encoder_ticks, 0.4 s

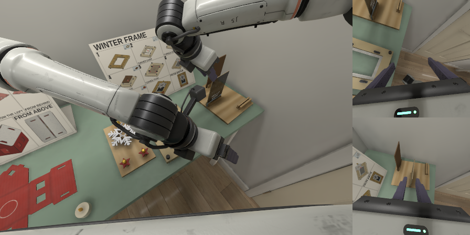R joints 114 10 -114 87 -98 97 125, 561 -155 993, 38 -53 -75, -81 -58 0, 30. L joints 100 15 -104 125 -112 47 86, 306 -125 908, 12 -56 -82, -59 -70 40, 117. Torso joints 321. Base. Head -4 52. Camera 145 -5 1283, 62 -4 -79, -7 -100 0
3350,2165,747,3036,932,3147,3472,30,3189,2217,868,3471,777,2578,3029,117,321,0,0,2048,2004,2639

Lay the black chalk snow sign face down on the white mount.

3332,2183,730,3041,909,3125,3472,30,3189,2217,868,3471,777,2578,3029,117,321,0,0,2048,2003,2638
